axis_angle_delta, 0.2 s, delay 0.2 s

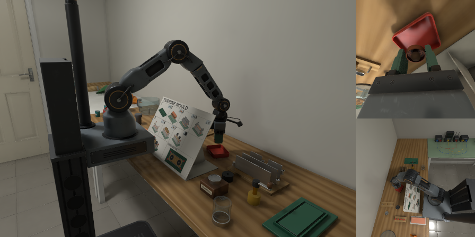R 534 -120 901, 1 0 -100, -60 -80 0, 41. Base. Camera -201 -940 1364, 49 82 -31, 86 -51 2

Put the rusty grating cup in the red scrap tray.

position: -0.1 -0.3 -2.3; gripper: 3.2
base: 0.0 0.0 0.0
